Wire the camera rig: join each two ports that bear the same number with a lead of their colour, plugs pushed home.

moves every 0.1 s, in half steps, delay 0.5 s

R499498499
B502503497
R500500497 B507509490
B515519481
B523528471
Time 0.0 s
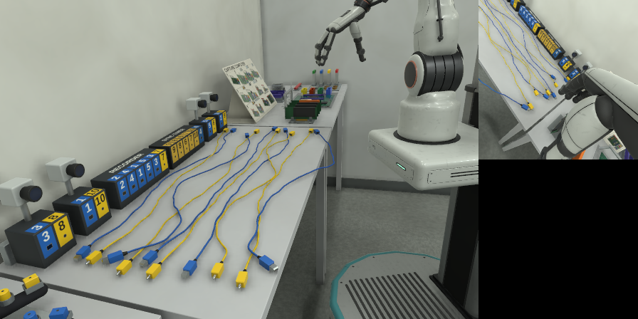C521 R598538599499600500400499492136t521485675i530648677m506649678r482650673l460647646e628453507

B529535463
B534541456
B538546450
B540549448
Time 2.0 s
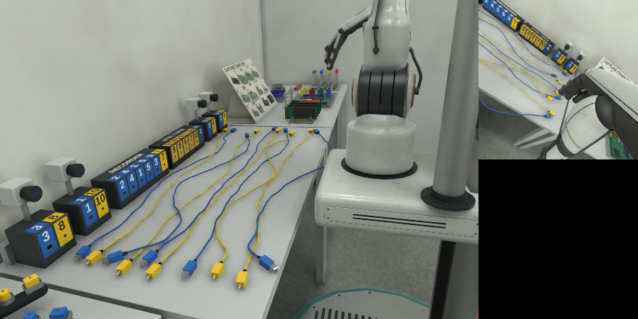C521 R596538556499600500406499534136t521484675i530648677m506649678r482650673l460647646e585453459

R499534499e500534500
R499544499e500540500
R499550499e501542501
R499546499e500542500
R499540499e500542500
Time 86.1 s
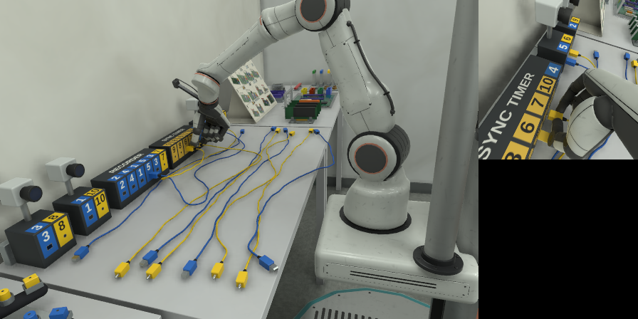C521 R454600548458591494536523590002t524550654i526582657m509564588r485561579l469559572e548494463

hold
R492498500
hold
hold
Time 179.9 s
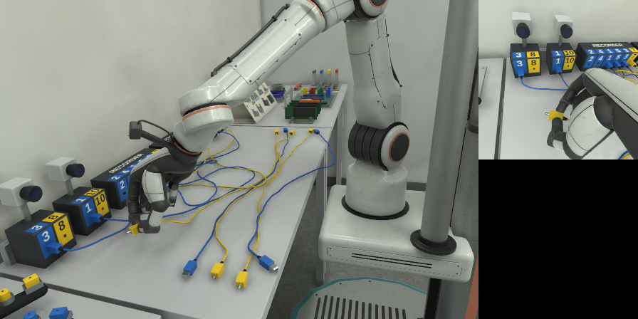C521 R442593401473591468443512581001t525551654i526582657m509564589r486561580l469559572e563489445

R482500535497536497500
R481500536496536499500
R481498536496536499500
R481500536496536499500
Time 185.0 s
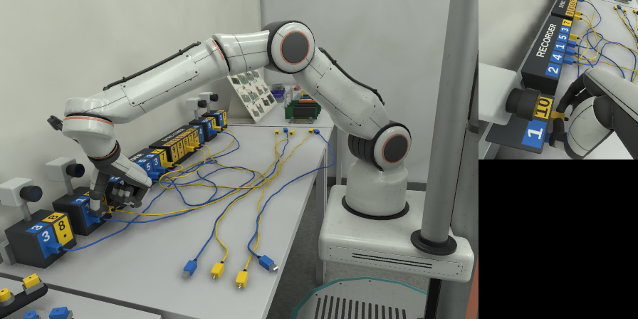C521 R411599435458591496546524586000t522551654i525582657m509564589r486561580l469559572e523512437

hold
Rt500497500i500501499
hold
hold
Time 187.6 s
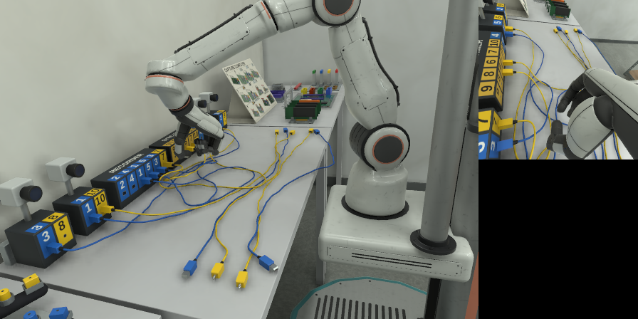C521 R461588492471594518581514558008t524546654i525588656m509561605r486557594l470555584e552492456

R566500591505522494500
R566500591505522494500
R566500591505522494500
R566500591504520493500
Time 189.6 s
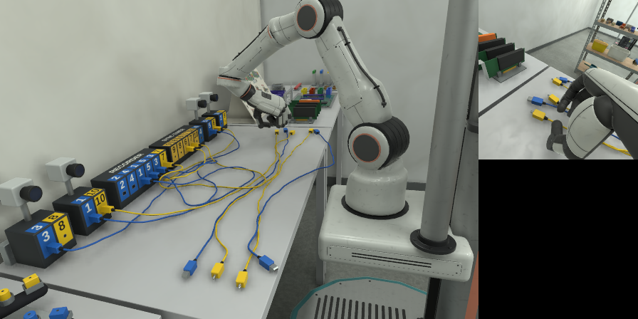C521 R528598585509593536599495488008t524546654i525588656m509561605r486557594l470556584e552499490

hold
hold
R500500497
hold
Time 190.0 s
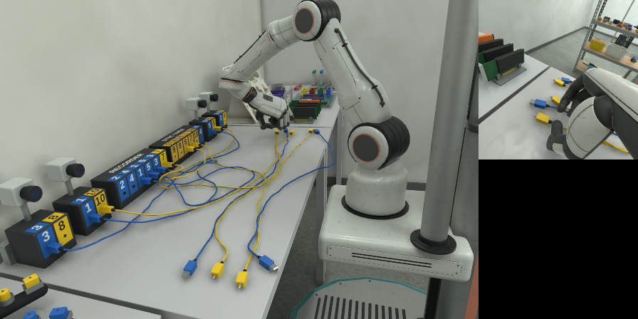C521 R530600587510592537599495486008t524546654i525588656m509561605r486557594l470556584e551500493

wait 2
R502506513
R506514527
R507522531499502499500
R507524525
R505526515
R503522505501500501500
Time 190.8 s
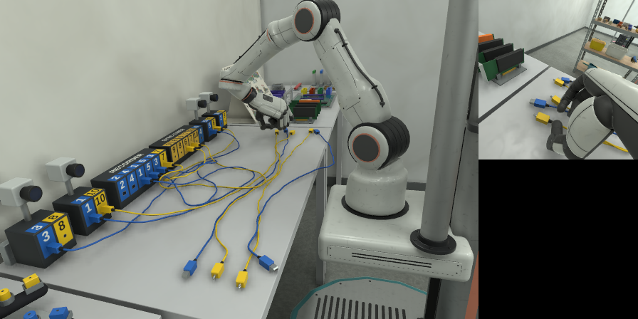C521 R530600587510592537599495486008t524546654i525588656m509561605r486557594l470556584e551500493

R501512499
hold
Rt501500501
hold
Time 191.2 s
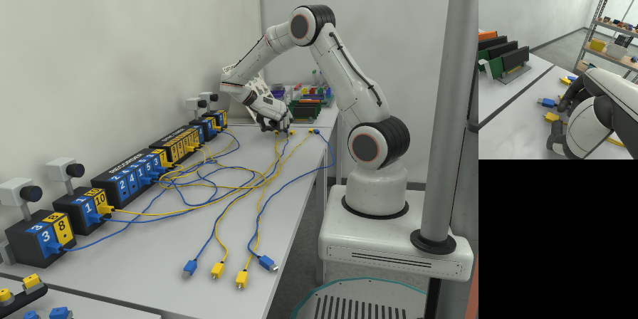C521 R531604593511593536599494485008t524546654i525588656m509561605r486557594l470556584e548504498

Rt500502501i500497500
Rt500504500i501495500
Rt500504500
Rt500503500i501495500
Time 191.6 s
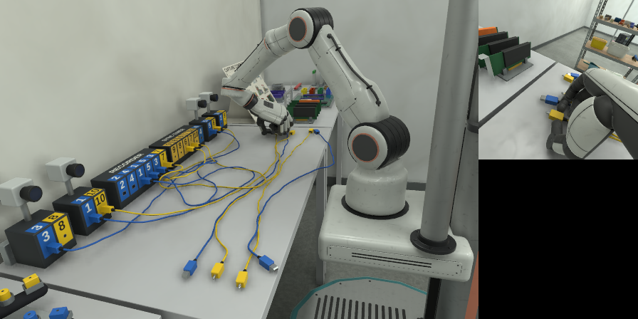C521 R531607593511593536599495485007t524546654i525588656m509561605r486557594l470556584e548505499

Rt500499500i500499499
Rt500503499i500495498m500500497r500500498l501500498
Rt500507497i501492496m500499495r500500496l501501496
Rt500506498i501494497r500500496
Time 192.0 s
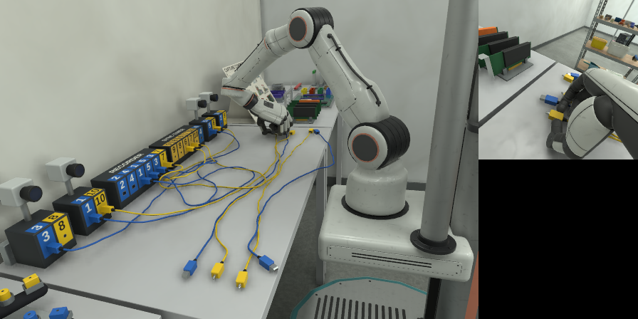C521 R531607593511593536599495485003t525549654i526584657m509561605r486557594l470556584e548505499

Rt500505498i501495498m500500495r500500496l501501496
Rt500503499i500497499m500500495r500500496l501501497
Rm500500496r500501496l500501497
Rt500504499m500500496r500501496l500501497
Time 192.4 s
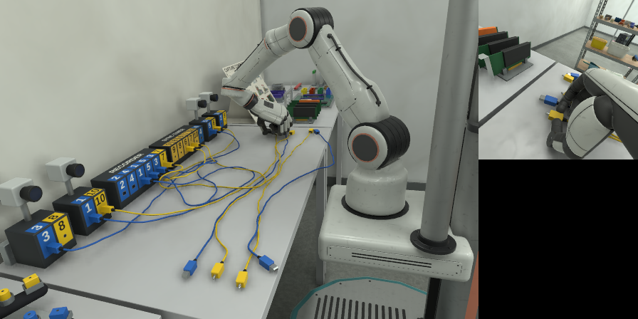C521 R531607593511593536599495485001t525549654i526582656m509562604r486557592l470556583e548505499

Ri501496498m500500496r500501496l500501497
R500496497t500505499i501495498m500501496r500501496l500501497
R497476495t500505498m500501497l500501497
R491452492500498500500t501506498i501494497m500502498r499502498
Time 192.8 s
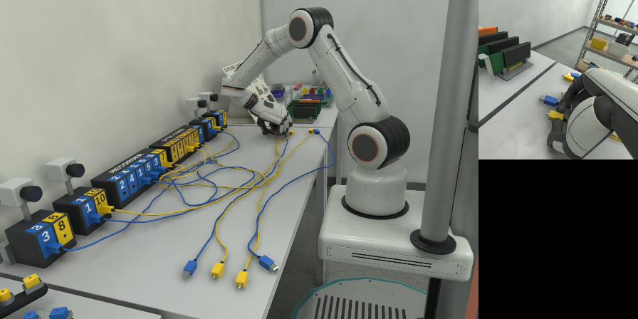C521 R531607593511593536599495485001t525549654i526582656m509561597r486557587l470557578e548505499

R476434484499490501500m500502498r499502498
R463434472497482503500
R453454463497474506500t500507497i501493497m500501499r500502498
R447478460497468506500t501508497i502492497
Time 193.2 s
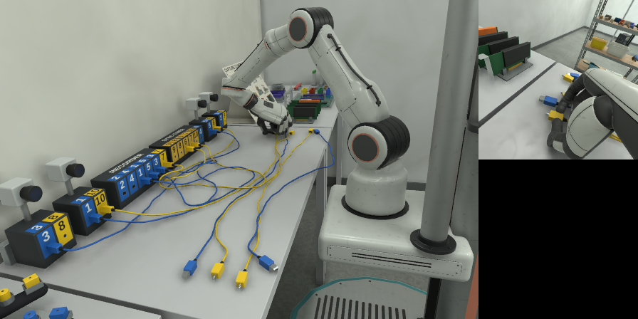C521 R531607593511593536599494485001t524549654i526582657m509562592r486558582l469559574e548505499

R445494459496464507500t501509496i502491496
R445496459496464507500t502511495i502490495
R448498462496464507500t501512495i501489494
R448498462495464506500t502513494
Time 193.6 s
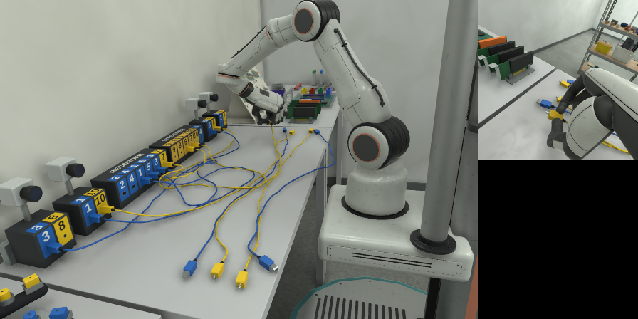C521 R524594589506593536600496494002t525550654i526581656m509564590r486560580l469559573e550501493

R448498462495464506500
R446498462496464507500
R448498462495464509500
R447498463495464509500
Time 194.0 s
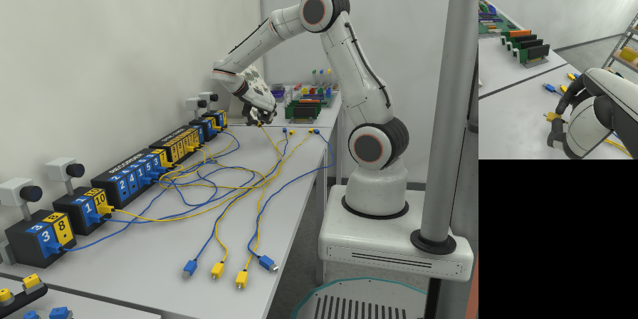C521 R512593580492594533598501521001t524550655i526581657m509564589r486561579l469559573e554495484

R447498463496464507500
R446498462496464507500
R447498463495464509500
R449498465495464509500
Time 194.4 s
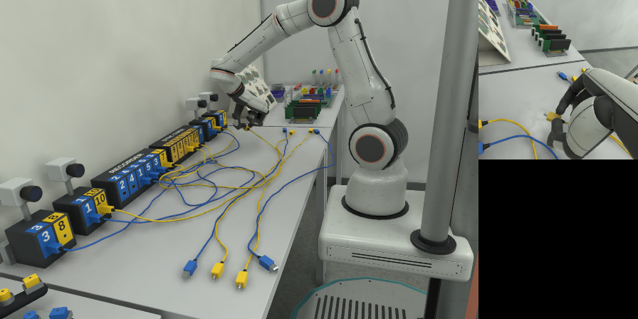C521 R499593572480594527589505546001t524550655i526581657m509564589r486561579l469559573e557492477

R443500468496464507500
R438504471496464507500
R432514480496466507500
R430522491496468507500
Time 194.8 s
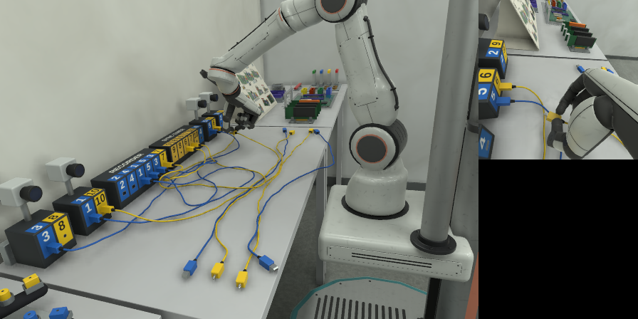C521 R487593563470594517573511568001t524550655i526581657m509564589r486561579l469559573e561490472

R439524502496476504500
R454520510497486506500
R476512508499494504500
hold
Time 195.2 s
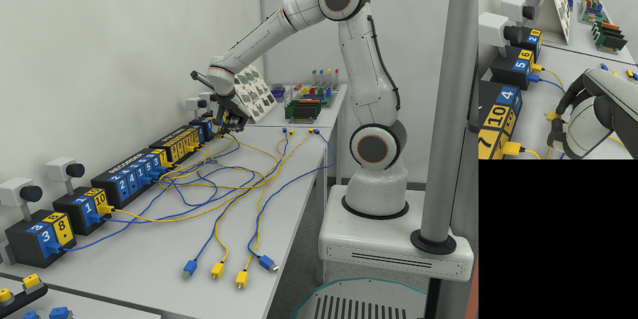C521 R473594556463593505551516584001t524550655i526581657m509564589r486561579l469559573e562489470

hold
Rt501509496i501492496m500500499l500500499
Rt501506497i501495497
Ri501495498
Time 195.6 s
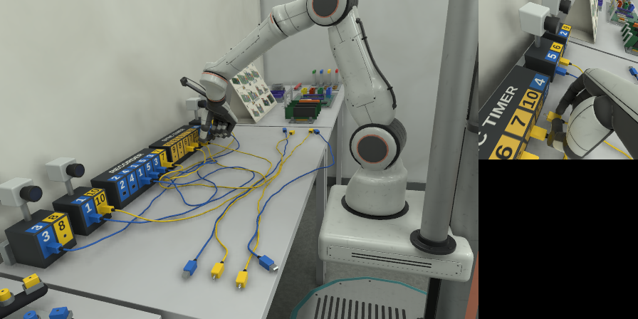C521 R461599556460592497537519591001t525550655i526581657m509564589r486561579l469559573e556492474

hold
R501498501
hold
hold
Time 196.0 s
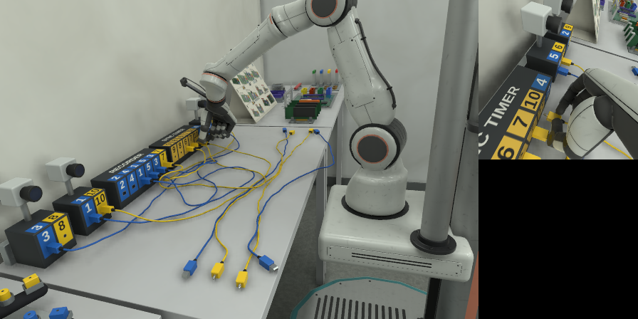C521 R461599556459591497537519591001t525550655i526581657m509564589r486561579l469559572e556492474

hold
R503496500504498496500
R501494499511498491500
R500492497514498488500
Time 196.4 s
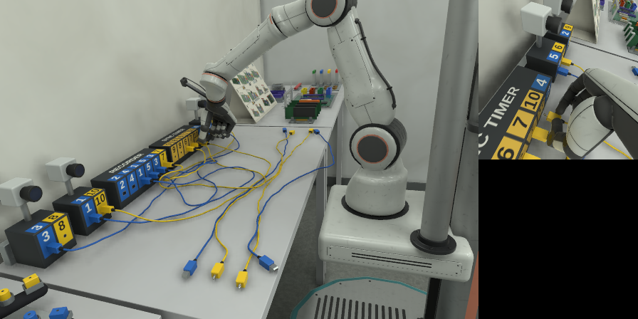C521 R461599556459591497537519591001t525550655i526581657m509564589r486561579l469559572e556492474

R500492497512498489500i501495497
R501492499512498489500
R501494499512498489500
R500496500
hold
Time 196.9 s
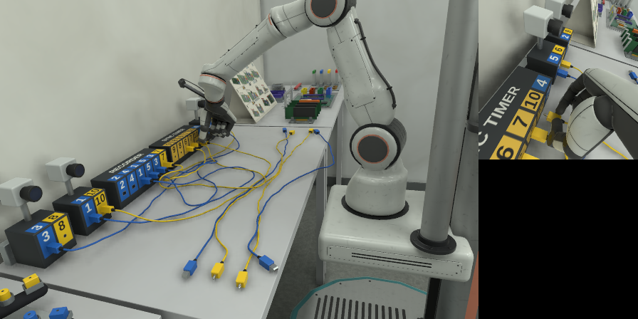C521 R461599556463593501537513592001t525550655i526581657m509564589r486561579l469559572e555492474

hold
hold
R497496500
R493496502
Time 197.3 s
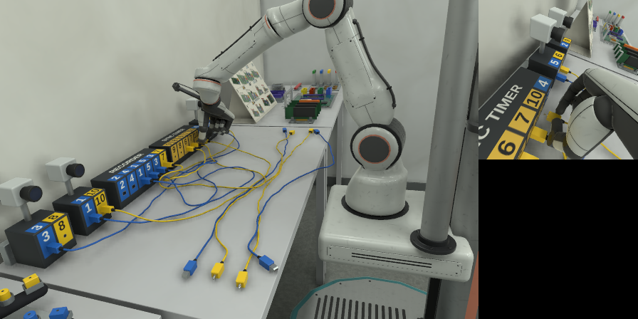C521 R461598557471595509536503593001t525550655i526581657m509564589r486561579l469559572e553493473

R492498503
R493500502
R495498503
R495498503499498501500
R495498503
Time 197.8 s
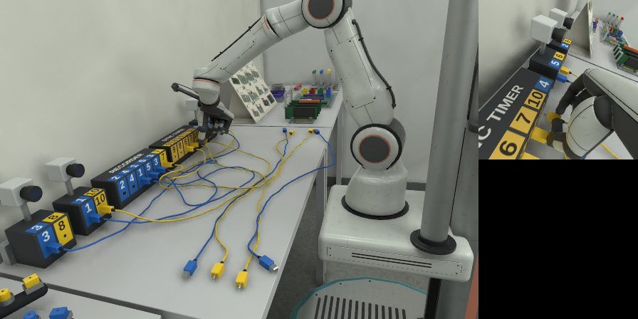C521 R461597557471595509536503593001t525550655i526581657m509564589r486561579l469559572e553493473

R493498502
hold
hold
hold
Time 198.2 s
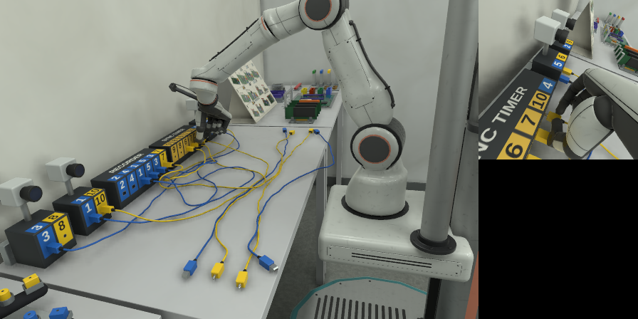C521 R459597558471595509536503593001t525550655i526581657m509564589r486561579l469559572e551493474

Rt501504498i501496498
Rt500501499i500499499
Rt500499500i500501500
R504498498t500498500i500502500
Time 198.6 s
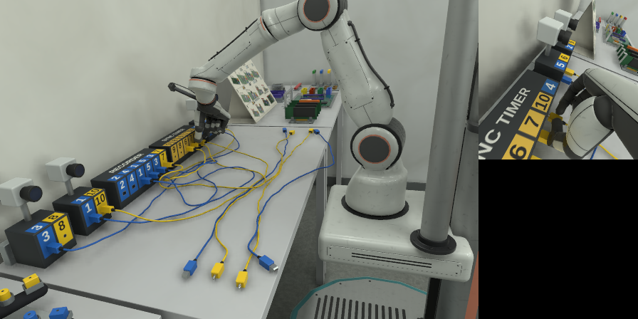C521 R457597558470595508536503593001t525550655i526581657m509564589r486561579l469559572e551494474

R517500493500500503500t500497500i500503500
R528502487502500507500t500496500i499506500m500498506r500498505l501498505
R526510489502498510500t500498500m500497510l501498504
R518514492503498508500m499498512r500497510l501498508
R511510497502500504500m499500509r500499506l501499505
R504502498m500501506r500500505
Rm500500503r500500503l500500502
